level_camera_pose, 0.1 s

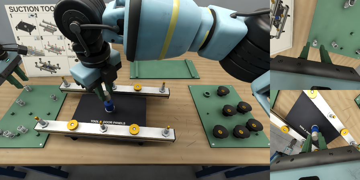R -86 290 232, 0 100 0, 60 0 80, 21. L -465 373 358, 0 100 0, 7 0 -100, 33. Base. Head 0 50. Camera 1283, 0 76 65, 100 0 0
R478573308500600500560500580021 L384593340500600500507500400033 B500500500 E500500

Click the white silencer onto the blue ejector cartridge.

R479575308500600500560500580000
